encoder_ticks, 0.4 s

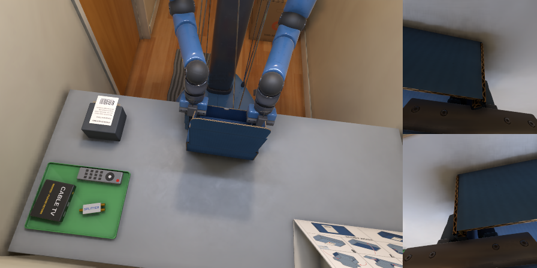R joints -17 -2 102 -7 -78 18, 497 -117 25, 40 -1 -92, 3 100 0, 24. L joints -15 0 100 -5 -78 14, 501 121 22, 38 -1 -92, 2 100 0, 15. Torso joints 756. Base. Camera 923 -73 896, -41 0 -91, -11 99 5
1856,2031,3207,1964,1160,2258,24,1875,2043,3191,1989,1157,2210,15,756,0,0,2048

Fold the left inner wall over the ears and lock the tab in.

1875,2085,3143,1974,1178,2231,0,1883,2088,3138,1981,1183,2209,5,755,0,0,2048
